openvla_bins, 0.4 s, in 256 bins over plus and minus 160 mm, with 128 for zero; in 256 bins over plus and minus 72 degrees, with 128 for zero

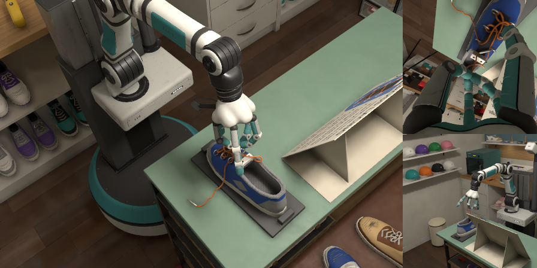R 100 30 1092, 22 80 56, 95 -30 5, 0, tips 0 -6 135, 89 -29 145, 4 4 136, -7 4 134, -89 -29 145. Base. Camera 1114, -8 -58 -81

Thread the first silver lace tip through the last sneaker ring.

130 123 130 128 128 128 0 128 128 128 128 128 128 128 128 128 128 128 128 128 128 128 128 128 128
